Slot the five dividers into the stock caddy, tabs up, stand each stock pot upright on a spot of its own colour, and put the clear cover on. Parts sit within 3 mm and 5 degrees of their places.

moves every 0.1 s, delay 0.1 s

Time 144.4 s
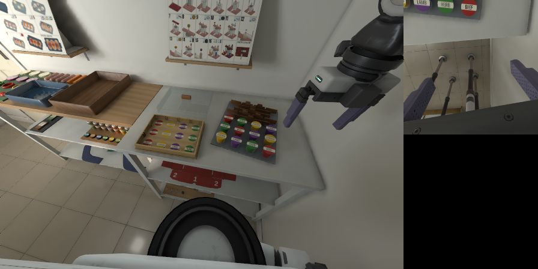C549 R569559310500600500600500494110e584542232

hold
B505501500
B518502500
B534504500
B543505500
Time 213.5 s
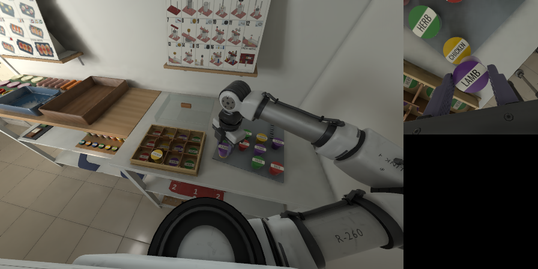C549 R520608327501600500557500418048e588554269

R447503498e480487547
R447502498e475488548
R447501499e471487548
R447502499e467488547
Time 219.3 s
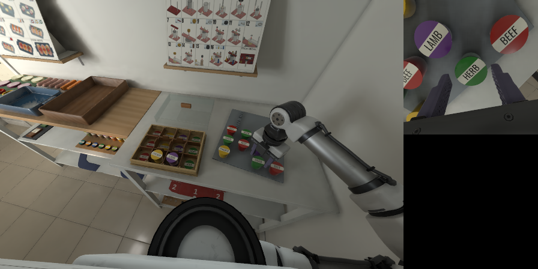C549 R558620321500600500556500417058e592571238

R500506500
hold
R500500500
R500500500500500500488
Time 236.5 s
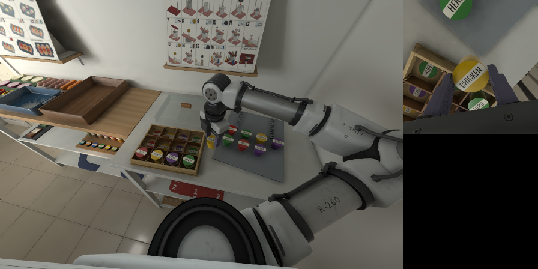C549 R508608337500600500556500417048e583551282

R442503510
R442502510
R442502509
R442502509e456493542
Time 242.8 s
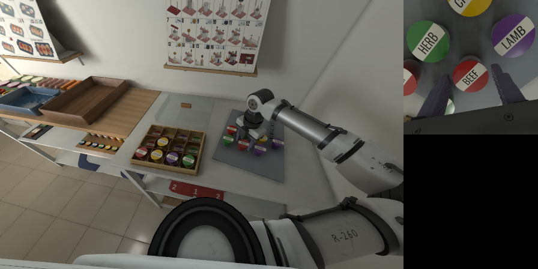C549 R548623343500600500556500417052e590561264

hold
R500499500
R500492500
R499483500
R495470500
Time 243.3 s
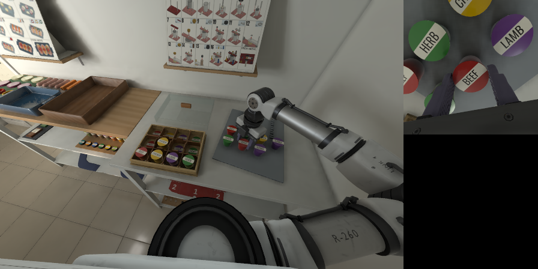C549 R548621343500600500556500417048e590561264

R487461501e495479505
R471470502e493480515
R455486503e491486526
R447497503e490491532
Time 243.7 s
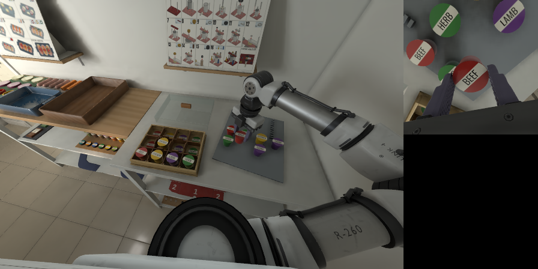C549 R537608344500600500556500417048e587553270

R445500503e487492536
R445501503e485492537
R445502502e482492538
R445502503e480492539
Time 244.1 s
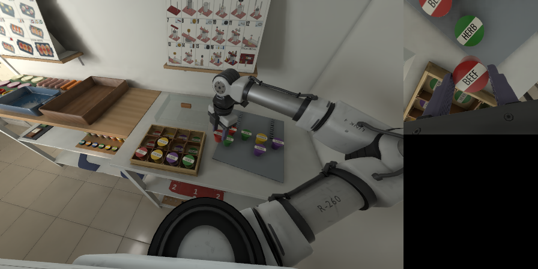C549 R517608345501600500556500417048e583550281

R445502503e477493540
R446501503e473493540
R446501503e470494539
R445501503e468505542
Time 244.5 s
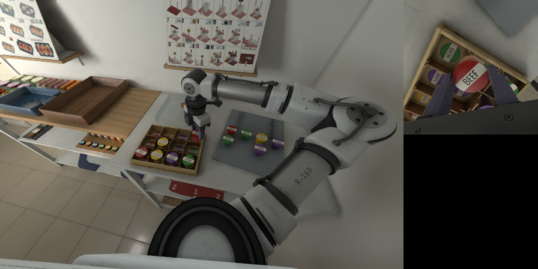C549 R494609346501600500556499417048e572546298

R445501503e467513543
R445501503
R446501503
R446501503
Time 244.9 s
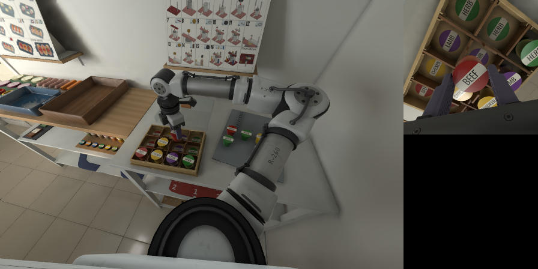C549 R470610347501600500556499417048e557549316

R446501503e455498527
R447501503e454496523
R451501502
R462500502501500501500
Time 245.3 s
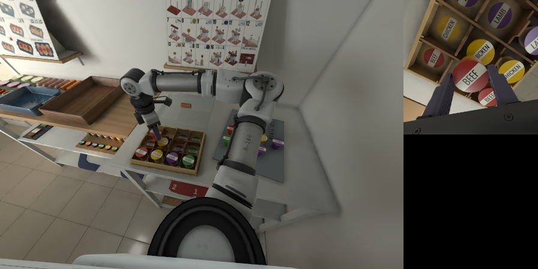C549 R448610348501600500556499417048e538548328

R475500501
R488500501
hold
hold
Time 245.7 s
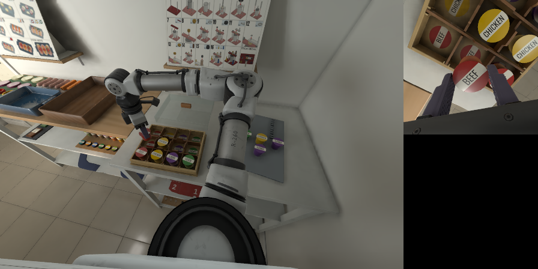C549 R439610349500600500556500417048e527548332

hold
hold
R500507500
R501515500
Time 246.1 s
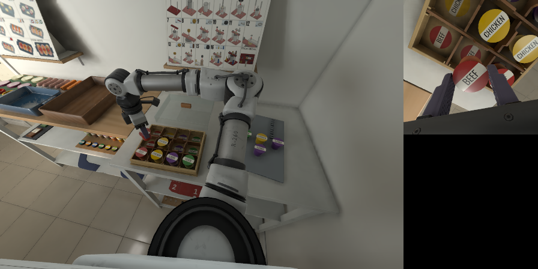C549 R439611349500600500556500417048e527548332

R501524501
R501527501e500511503
R500524500e498509503
R500516500500500500510e499506502
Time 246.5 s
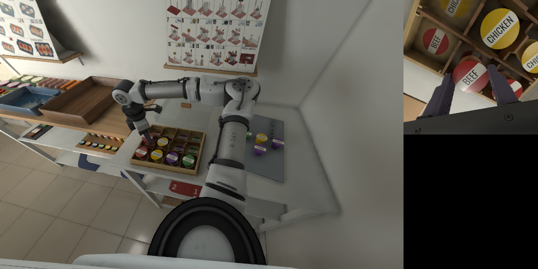C549 R439620349500600500556500417048e527552333

R500508500
hold
hold
R500498500
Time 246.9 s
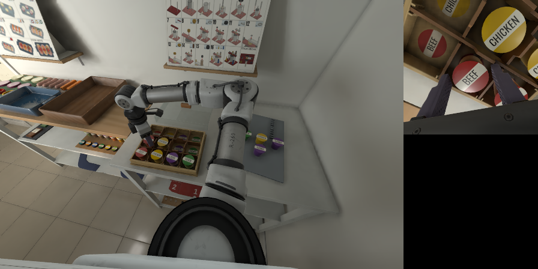C549 R439624349500600500556500417058e527554334

R500492500
R503484500
R515476500
R529474500
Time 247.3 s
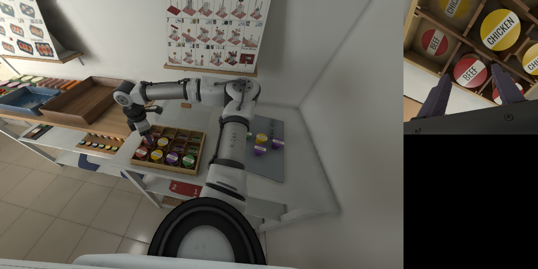C549 R440619349500600500556500417058e528553333

R543482500e538489481
R551494500e545495477
R555500500e547500474
R556501500e545503472
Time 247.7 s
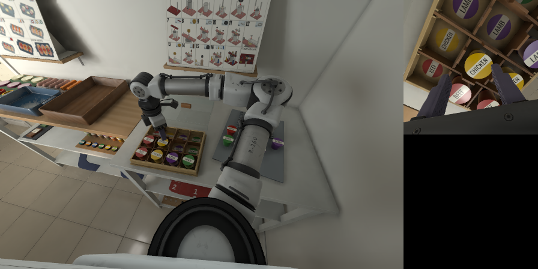C549 R458613349500600501556501417058e543549326

R556500501e543503469
R555500501e540504467
R555500500e538505465
R555500500e535505464
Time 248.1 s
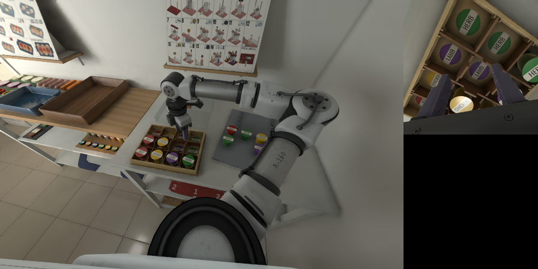C549 R482613350500600500556501417058e562551313

R555500501e532505463
R556500501e527505463
R556501501e524505463
R555500501
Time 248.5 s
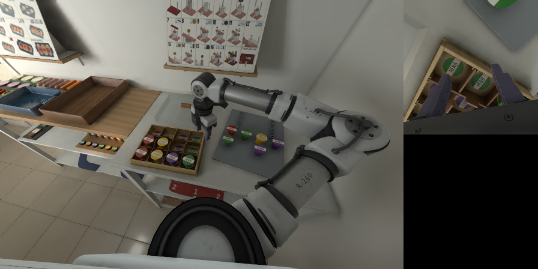C549 R508613350500600500557501418058e578554293

R553500501
R550500500
R539500500
R525500500e505499485
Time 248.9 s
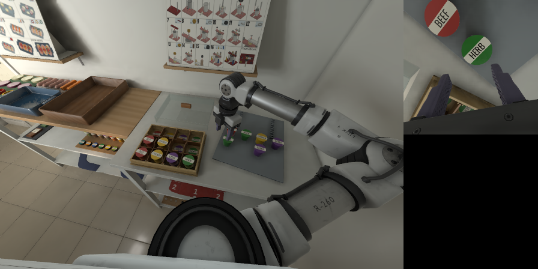C549 R527613350499600500556501417058e584557282

R511500500
R504500500
hold
hold
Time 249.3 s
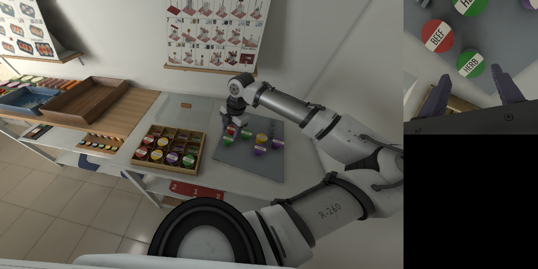C549 R531613350500600500556501417058e586557278

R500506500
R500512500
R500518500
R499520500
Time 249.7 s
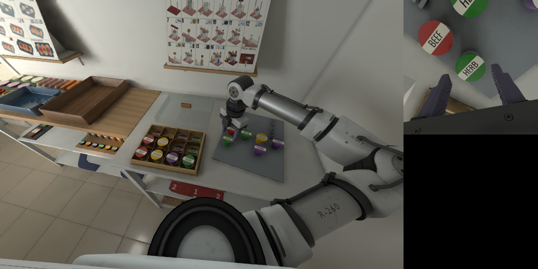C549 R532616350500600500556500417058e586558278

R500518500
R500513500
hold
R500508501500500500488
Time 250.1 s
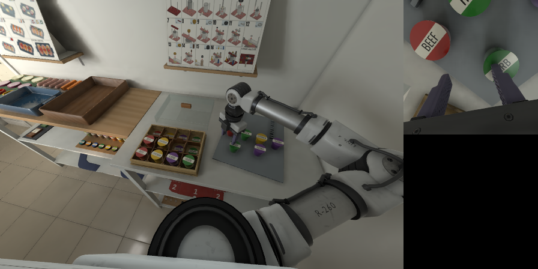C549 R532621351500600500556500417058e587561279

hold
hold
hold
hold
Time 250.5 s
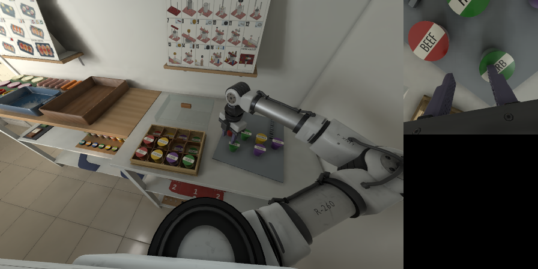C549 R532621350501600499556498417047e586561280

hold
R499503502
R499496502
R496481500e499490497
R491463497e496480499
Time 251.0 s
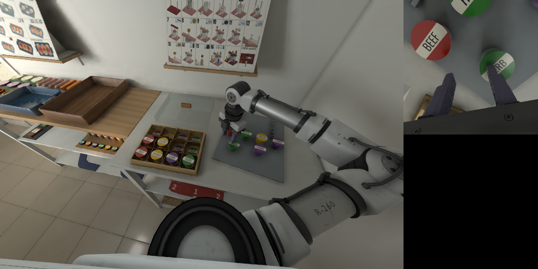C549 R531620350501600499556499417046e586560279

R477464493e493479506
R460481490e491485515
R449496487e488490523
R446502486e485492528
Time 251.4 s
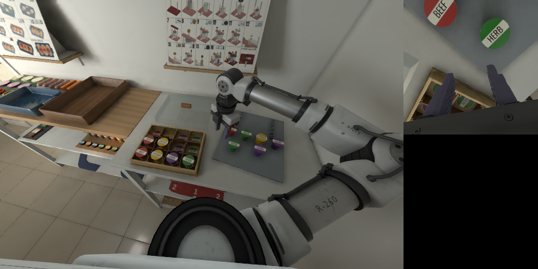C549 R519609347500600500556500417046e584553282

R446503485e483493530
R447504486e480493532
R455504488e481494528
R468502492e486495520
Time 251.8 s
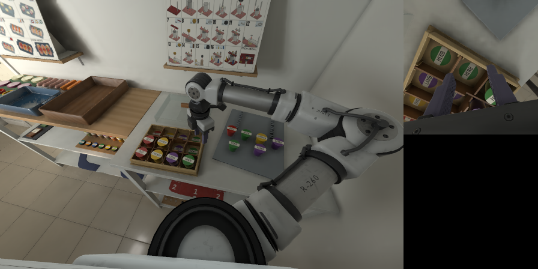C549 R497610341501600500556500417046e576550294

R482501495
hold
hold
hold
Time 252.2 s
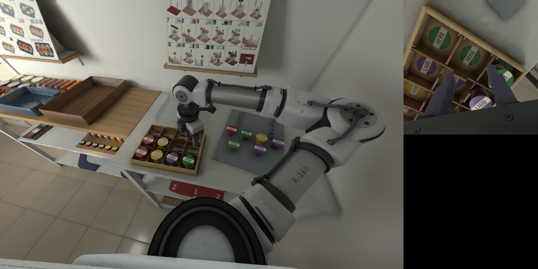C549 R490610339500600500556500417046e572548301

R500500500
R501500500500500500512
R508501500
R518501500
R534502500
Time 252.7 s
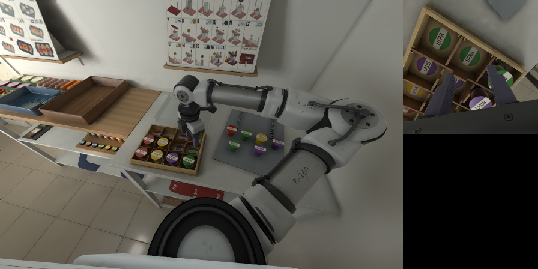C549 R492611339500600500556500417046e573549299

R547503500e524509463
R554504500e525510457
R556503500e521509457
R555503500e518511459
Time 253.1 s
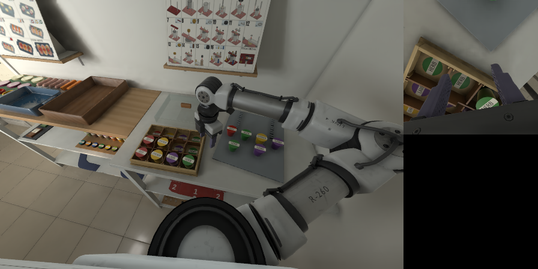C549 R509612339500600500556500417058e582552286

R552503500e514510463
R540503500e509507473
R526502500e505504483
R512501500e501501494
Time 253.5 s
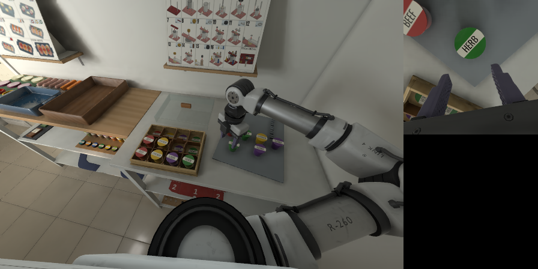C549 R530613339500600500556500417058e588557270

hold
hold
R500500500
R501501501
R504504504
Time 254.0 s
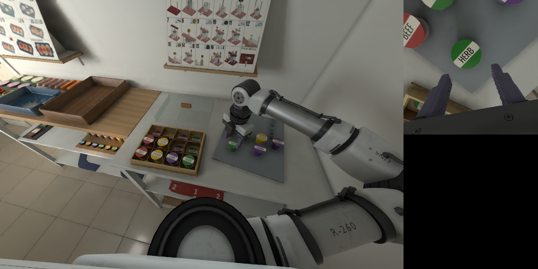C549 R533613339500600500556500417058e589557268

R507509507
R509516508
R508520507
R505519504
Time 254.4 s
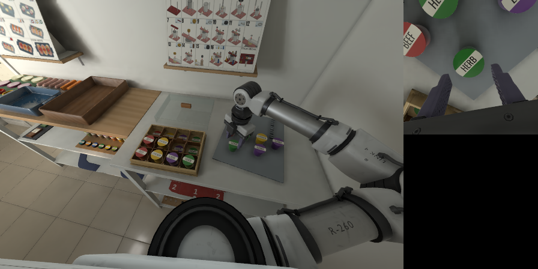C549 R536617342500600500556500417058e589559269

R501514501
R500508500
hold
hold
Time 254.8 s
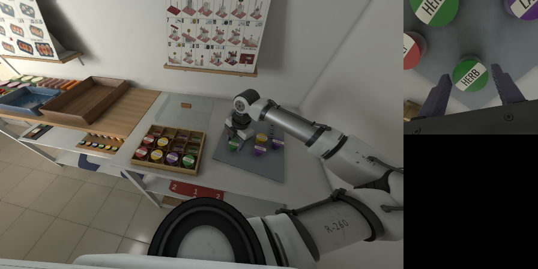C549 R537623343500600500556500417058e589563269

R500499500500500500488
hold
R500500500
hold
hold
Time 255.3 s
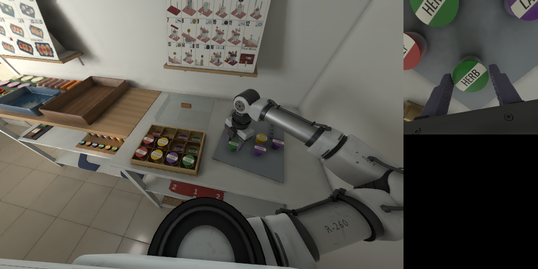C549 R537623343500600500556500417049e589563269

hold
R500499500
R500493500
R499485500e498489500
R497472500e497483500
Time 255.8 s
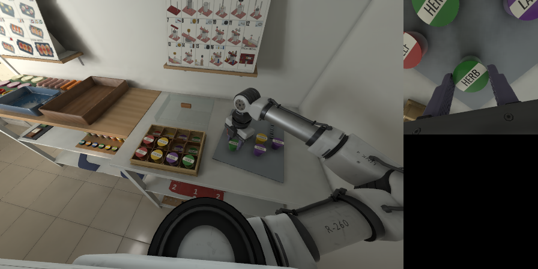C549 R537621343500600500556500417048e589562269

R491464499e495480503
R476470498e493483512
R460484497e491487523
R451496497e489490530
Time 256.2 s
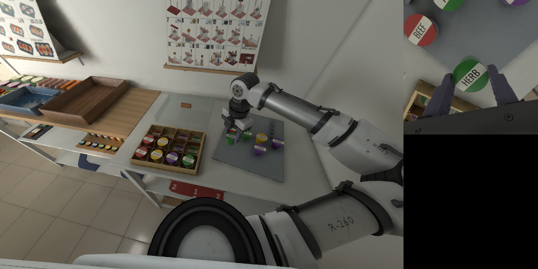C549 R530609342500600500556500417048e587555271

R449501496e486491533
R449503496e484492534
R449504496e482493536
R451504496e480493536
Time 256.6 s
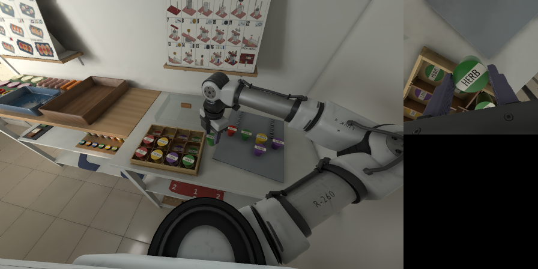C549 R509609341501600500556500417048e582551285

R455503497e479494534
R466502498e483496525
R478501499
R490500499
